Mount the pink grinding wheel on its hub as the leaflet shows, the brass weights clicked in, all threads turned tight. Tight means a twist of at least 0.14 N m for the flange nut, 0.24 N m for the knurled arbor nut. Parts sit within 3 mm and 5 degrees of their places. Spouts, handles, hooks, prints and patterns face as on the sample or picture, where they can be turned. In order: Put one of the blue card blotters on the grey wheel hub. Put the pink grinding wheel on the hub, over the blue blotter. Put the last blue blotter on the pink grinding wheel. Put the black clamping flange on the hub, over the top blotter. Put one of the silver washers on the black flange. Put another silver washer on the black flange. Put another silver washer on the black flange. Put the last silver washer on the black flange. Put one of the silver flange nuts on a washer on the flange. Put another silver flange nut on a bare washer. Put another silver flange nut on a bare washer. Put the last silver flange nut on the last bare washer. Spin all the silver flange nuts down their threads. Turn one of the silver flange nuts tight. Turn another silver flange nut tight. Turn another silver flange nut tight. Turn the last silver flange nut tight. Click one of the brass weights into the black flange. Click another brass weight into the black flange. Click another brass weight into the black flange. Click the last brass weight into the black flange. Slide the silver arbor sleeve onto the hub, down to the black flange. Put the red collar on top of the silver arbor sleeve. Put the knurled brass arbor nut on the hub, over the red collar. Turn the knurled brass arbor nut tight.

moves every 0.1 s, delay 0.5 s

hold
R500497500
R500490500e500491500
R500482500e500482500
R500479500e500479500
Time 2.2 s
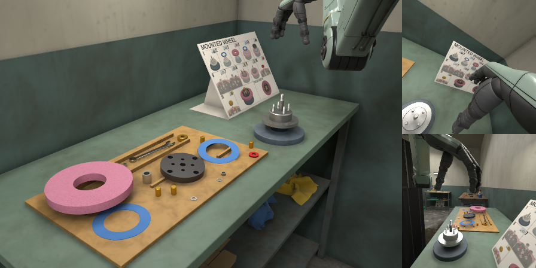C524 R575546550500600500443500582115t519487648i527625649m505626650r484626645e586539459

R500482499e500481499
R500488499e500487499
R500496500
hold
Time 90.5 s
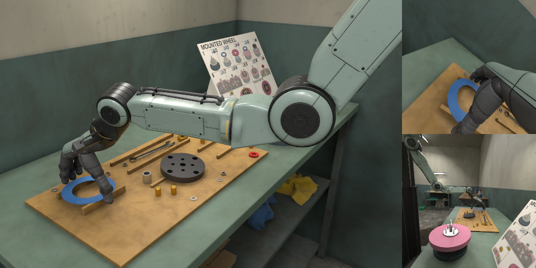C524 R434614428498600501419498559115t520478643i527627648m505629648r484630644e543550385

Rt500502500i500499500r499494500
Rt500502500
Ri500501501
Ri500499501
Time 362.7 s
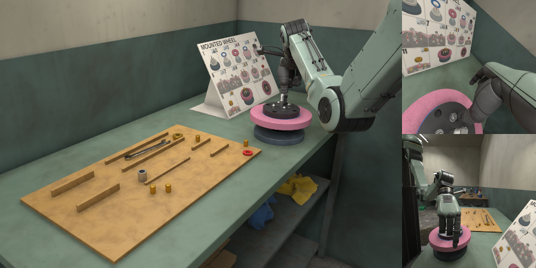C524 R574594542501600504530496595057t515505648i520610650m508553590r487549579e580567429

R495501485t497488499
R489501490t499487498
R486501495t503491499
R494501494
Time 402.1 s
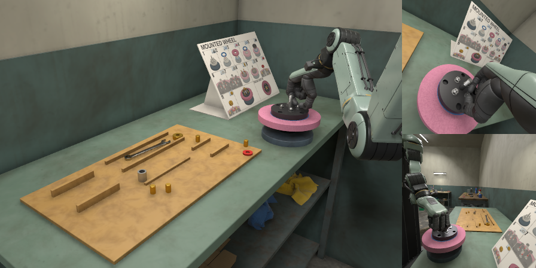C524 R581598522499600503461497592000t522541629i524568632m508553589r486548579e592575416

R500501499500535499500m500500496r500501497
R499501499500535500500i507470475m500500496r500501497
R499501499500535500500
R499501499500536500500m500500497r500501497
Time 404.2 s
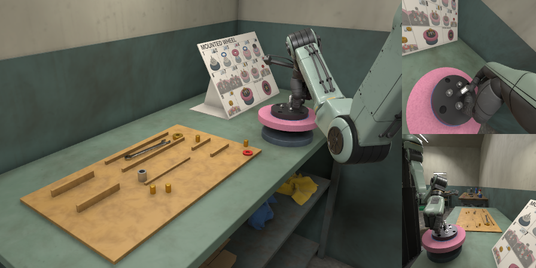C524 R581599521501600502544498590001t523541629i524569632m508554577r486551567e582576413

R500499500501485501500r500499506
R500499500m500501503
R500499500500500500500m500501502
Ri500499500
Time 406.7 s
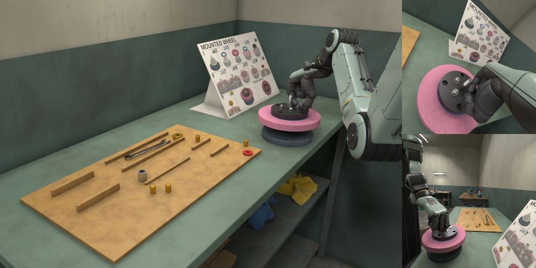C524 R581598522499600503465497593000t522542629i524568632m508552582r486548573e592576415

R500501499500534499500
R500501499500534500500m500501499r500502499
R500501499500534500500
R500501499500533499500
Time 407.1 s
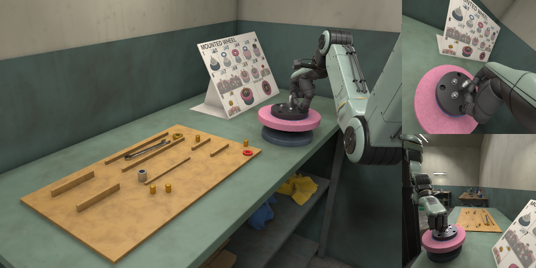C524 R581598522499600502484498599000t522542629i524568632m508552578r486549570e590577413

R500501499500521499500
R500501500500507500500
hold
hold
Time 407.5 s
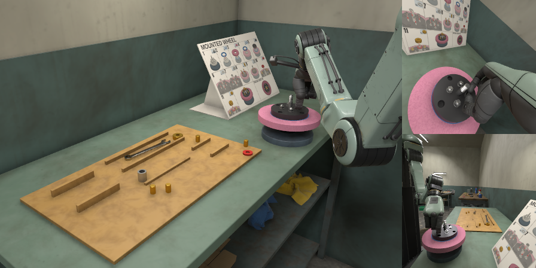C524 R581598521500600502535498594000t522543629i524568632m508554576r486551568e584577412

Rt503519489i504481488
R500501500500497500500t500502499i500498499
R500501501500483500500t500499500i500501500
R500501501500470500500
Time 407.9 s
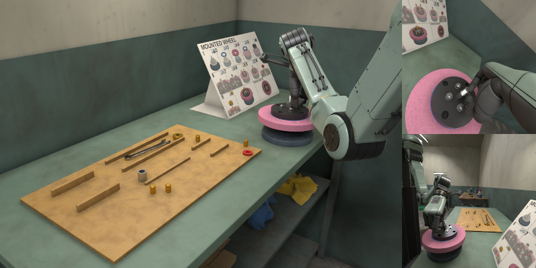C524 R581598521501600502563498578000t522543629i524568632m508554576r486552568e580575415

R500500501500464500500t500499500i500502500
R500500501500463500500t500498500i500502500
R500500502500464500500t500495500i499505500
R500500502501464501500i499506499m500499506r500498505
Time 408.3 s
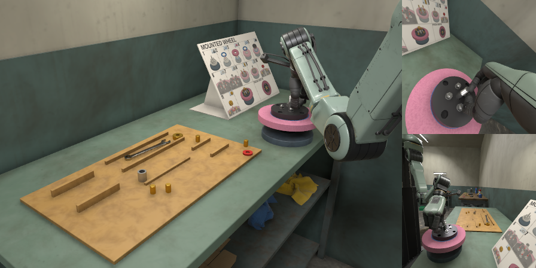C524 R581598521501600502558498581000t522542629i524568632m508554576r486552568e580575415

R500499501501464501500t500499500i499503499m500499507r500499506
R500499501500470501500t500501499i500500499m500500507r500499506
R500499501500484501500m500500507r500499506
Rm500499506r500498505
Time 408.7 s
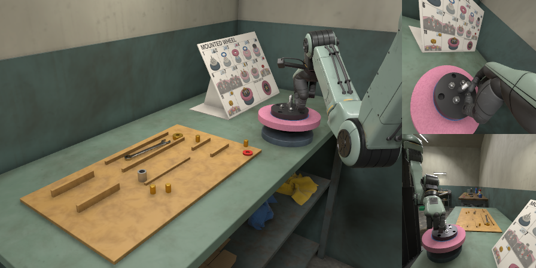C524 R581599521501600502509498600002t522540629i524570632m508554576r486552568e586577412

Rr500498504
Rr500499503
Rm499500501
hold
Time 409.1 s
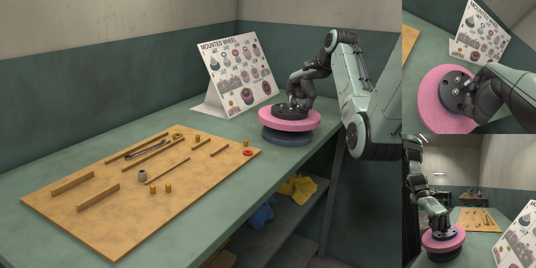C524 R581599522500600502462498593006t522538629i524574631m508553583r486550574e591576415

Rm500500501
hold
hold
Rt500502500i500497500
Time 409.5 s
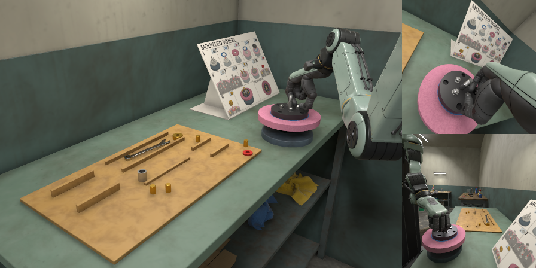C524 R581598522499600502461498592005t522539628i524574631m508552588r486548579e592575416

Rt500504500i500495500
Ri501495500
Rt500504500i501495499
Rt500498500i501495500
Ri500495500
Rt501508496i501491495m500500499r500500499
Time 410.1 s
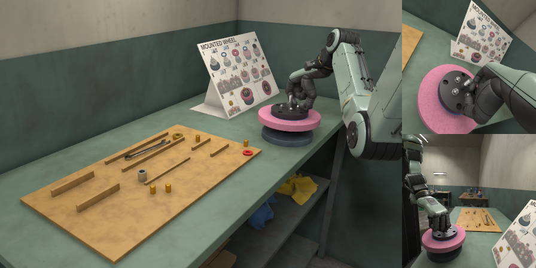C524 R581598522499600502461498592004t522539628i524573631m508552589r486548580e592575416

Rt503521489i504482487m500500497r500500496
Rt505531480i507474477m500500496
Rt505531480i507473477m500500496r500500496
Rt505532479i507470476m500500496r500500497
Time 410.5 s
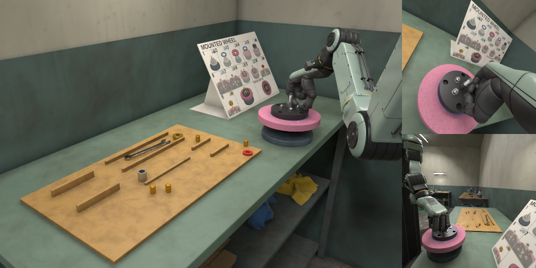C524 R581598522499600502461498592000t522541629i525568632m508552589r486548580e592575416

Rm500500496r500500497
Rm500500496r500501497
Ri507470475m500500496r500501497
hold
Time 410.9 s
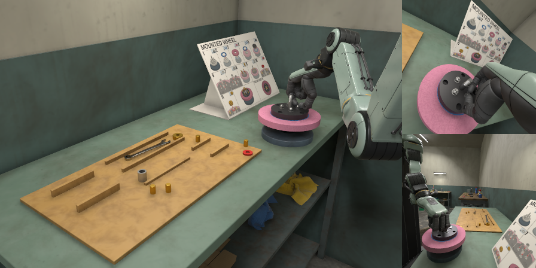C524 R581598522499600502461498592000t522542629i524568632m508552586r486548576e592575416

R500501500500505500500m500500496r500501497
R500501500500518500500
R500501499501528500500
R500501499501532499500m500502499r500501498
